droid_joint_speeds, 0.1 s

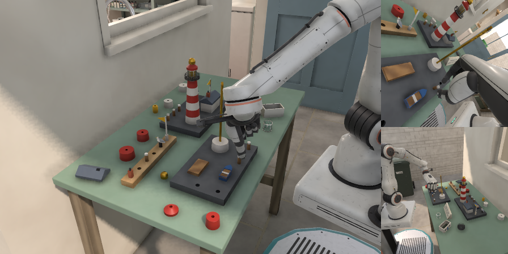R joints -56 3 124 -65 94 87, 365 210 83, -13 -18 -98, 68 -74 5, 10, tips 22 43 177, 22 90 178, 10 60 101, -14 57 88, -31 56 82. Torso joints 410. Base. Camera -68 939 666, 57 -64 -51, -76 -65 -2

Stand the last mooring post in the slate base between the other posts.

[0.00, 0.00, 0.00, 0.00, 0.00, 0.00, 0.93, 0.000, 0.000, 0.000, 0.000, 0.000, 0.000, -0.009, 0.004, 0.013, 0.000, 0.000, 0.000, 0.006, -0.002, 0.012, 0.000, 0.000, 0.000, 0.00]
